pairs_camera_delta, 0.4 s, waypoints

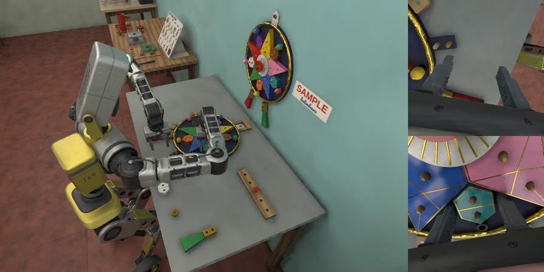R 20 65 1190, 1 82 58, 100 -4 4, 57. L -210 46 1102, 0 71 70, -94 23 -23, 62. Base. Camera 900, 0 -71 -70

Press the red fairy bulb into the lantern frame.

R: position x=+4 y=-51 z=-30 rotation rx=+3.2 ry=+3.6 rz=+3.5 | L: position x=-9 y=-6 z=+5 rotation rx=-0.3 ry=-8.5 rz=-8.3 | base forward=+0 left=+0 turn_left=+0.0
